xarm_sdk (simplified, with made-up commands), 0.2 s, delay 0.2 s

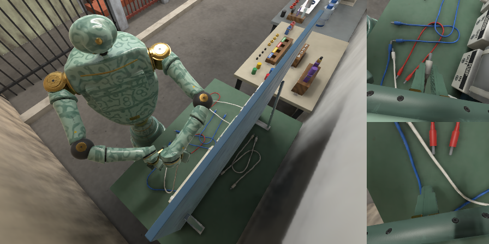R 417 30 856, 1 1 -100, 80 60 1, 0. L 435 197 982, -34 37 -87, 73 68 0, 12. Base. Camera 766 123 1859, -49 13 -86, 35 93 -6
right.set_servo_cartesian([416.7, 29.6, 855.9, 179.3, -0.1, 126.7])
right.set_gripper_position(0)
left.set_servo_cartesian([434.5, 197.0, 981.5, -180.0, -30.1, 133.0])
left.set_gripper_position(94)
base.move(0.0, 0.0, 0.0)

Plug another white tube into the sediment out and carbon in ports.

right.set_servo_cartesian([398.5, 48.4, 833.6, 179.5, 0.0, 127.3])
left.set_servo_cartesian([434.6, 196.8, 981.3, -180.0, -30.1, 133.0])
left.set_gripper_position(0)
base.move(0.0, -0.1, 0.0)
